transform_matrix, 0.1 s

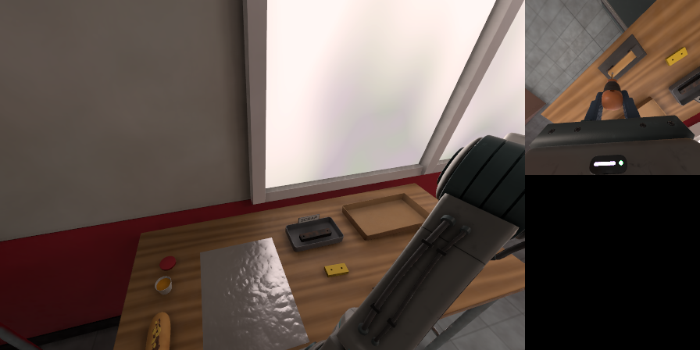R 231 -512 274, 0 1 -100, 62 78 1, 32. Base. Camera 8 125 769, 78 -24 -57, -29 -96 0
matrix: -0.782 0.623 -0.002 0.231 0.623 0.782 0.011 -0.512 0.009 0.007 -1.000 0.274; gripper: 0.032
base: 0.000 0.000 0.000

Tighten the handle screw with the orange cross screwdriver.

matrix: -0.974 0.226 -0.007 0.233 0.226 0.974 0.009 -0.511 0.009 0.007 -1.000 0.275; gripper: 0.000
